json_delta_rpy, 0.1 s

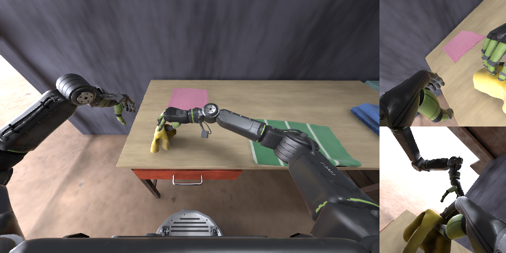R 460 125 935, 0 68 -74, -1 74 68, 2, tips 16 34 125, 22 52 126, 2 50 127, -13 47 122, -28 49 109. L 502 271 970, 0 0 -100, -98 17 -1, 60, tips 15 -9 124, 21 -84 125, 4 -84 125, -13 -84 122, -28 -87 109. Base. Head 0 49. Camera 101 2 1357, 66 0 -75, 0 -100 0

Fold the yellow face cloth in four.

{"right": {"position": {"x": 0.2, "y": -6.7, "z": -5.7}, "rotation": {"roll": 0.8, "pitch": 0.0, "yaw": -0.1}, "grip": 0.00}}
